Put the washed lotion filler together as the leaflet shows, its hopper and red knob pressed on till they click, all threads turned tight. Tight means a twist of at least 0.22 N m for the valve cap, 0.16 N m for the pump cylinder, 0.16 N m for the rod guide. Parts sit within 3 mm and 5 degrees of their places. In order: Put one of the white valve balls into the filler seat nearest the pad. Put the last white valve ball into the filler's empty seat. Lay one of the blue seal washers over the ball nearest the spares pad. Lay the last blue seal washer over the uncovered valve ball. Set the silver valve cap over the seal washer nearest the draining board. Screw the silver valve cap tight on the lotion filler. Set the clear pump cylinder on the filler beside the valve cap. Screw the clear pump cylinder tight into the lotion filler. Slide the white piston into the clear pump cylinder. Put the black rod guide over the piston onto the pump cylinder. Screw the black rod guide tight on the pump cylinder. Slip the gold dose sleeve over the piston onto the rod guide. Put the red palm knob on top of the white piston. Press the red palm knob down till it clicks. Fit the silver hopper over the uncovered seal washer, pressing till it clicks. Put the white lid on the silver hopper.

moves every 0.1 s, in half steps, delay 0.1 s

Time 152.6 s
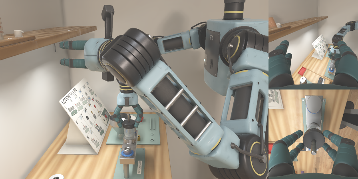C518 R490606475500600499600500496047t519468631i519531631m481531631r481468631e519541545 L474522392458510590591509541111t519566631i519434631m481434631r481566631e549571357

hold
R504498503500500500500
hold
Rt500505500i500496500m500496500r500505500
R503500501500504500500
R503500501500506500500t500505500i500496500m500496500
R503500501500510500500t500501500i500498500m500498500
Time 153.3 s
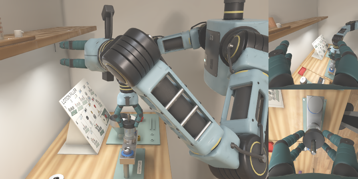C518 R490606475501600499600499500042t519472631i519529631m481529631r481471631e519541545 L474522392458510590591509541111t519566631i519434631m481434631r481566631e549571357

R501498502500518500500t500504499i500492499m500492499r500507499
R501498502500556500500t500509498i500486497m500486497r500513497e499500498
R501500502500598500500t500510497i500484496m500484496r500514496
R501500502500626500500
R501498502500634500500
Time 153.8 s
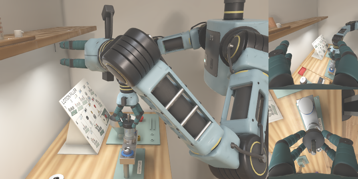C518 R490606475501600499591499458037t519475630i519527631m481527631r481475630e519542545 L474522392458510590591509541111t519566631i519434631m481434631r481566631e549571357

R501498502500636500500e503512496
R501498502500636500500
R500498500502636499500
R500498500500636500500
R500500500500636500500
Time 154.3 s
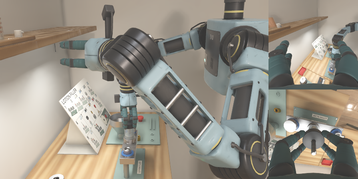C518 R490606475501600500506500400037t519474630i519527631m481526631r481474630e520545545 L474522392458510590591509541111t519566631i519434631m481434631r481566631e549571357

R501498502500636500500e504514498
R501498502500638500500
R501498502500638500500
R501498502500636500500
R501498502500636500500
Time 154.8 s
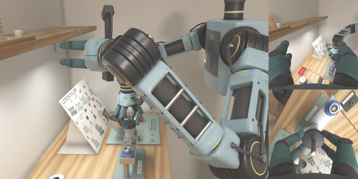C518 R490606475500600500415500448036t519474630i519526631m481526630r481474630e521550545 L474522392458510590591509541111t519566631i519434631m481434631r481566631e549571357

R501498502500636500500e506520495
R500498500500636500500
R500498500500636500500
R500498500500636500500
R500498500500636500500e510522493
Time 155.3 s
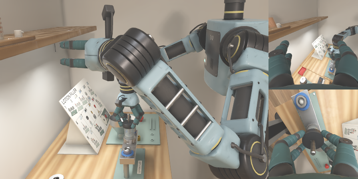C518 R490607475500600500414500551036t519474630i519526630m481526630r481474630e523555544 L474522392458510590591509541111t519566631i519434631m481434631r481566631e549571357

R500498500500636500500
R500498500500636500500
R500498500500628500500
R500498500500588500500
R500498500498544501500
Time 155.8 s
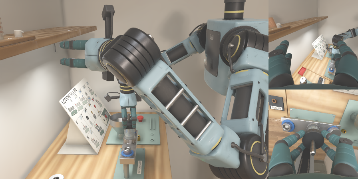C518 R490607475501600500500500600036t519474630i519526630m481526631r481474630e526561542 L474522392458510590591509541111t519566631i519434631m481434631r481566631e549571357

hold
hold
hold
R500498500500496500500t500506499i500490498m500490498r500511498
R500498500500486500500t500502499i500497499m500497499r500504499
R500498500500446500500t500499500i500501500m500501500r500499500e490482507
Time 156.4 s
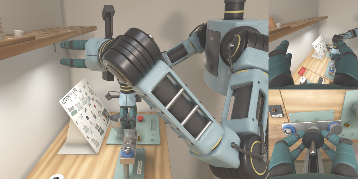C518 R490607475501600500511500599036t519474630i519526631m481526631r481474630e527563541 L474522392458510590591509541111t519566631i519434631m481434631r481566631e549571357

R501498502499402503500t500497500i500503500m500503500r500497500
R499498503498372501500t500496500i500503500m500503500r500496500
R501498502498362501500i500502500
R504500503500362500500
R504500503498362501500e488470508
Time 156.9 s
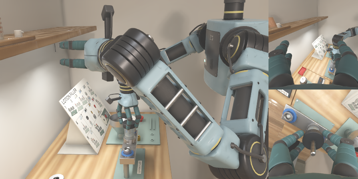C518 R490607475500600500443500582044t519470630i519530631m481530631r481469631e524558543 L474523392458510590591509541111t519566631i519434631m481434631r481566631e549571357

R504498503498362501500
R503498501500362500500i500501500m500501500
R501498502500364500500i500502500
R501500502500364500500t500499500m500501500r500499500
R501500502500364500500t500499500m500501500e491476504
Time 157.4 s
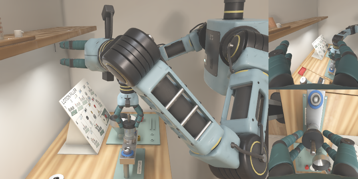C518 R490607475500600500401500487045t519469630i519531631m481531631r481469631e522552544 L474522392458510590591509541111t519566631i519434631m481434631r481566631e549571357

R504498503500362500500t500499501
R504498503500362500500
R503498501500362500500
R501498502500364500500
R501500502500364500500e494478501
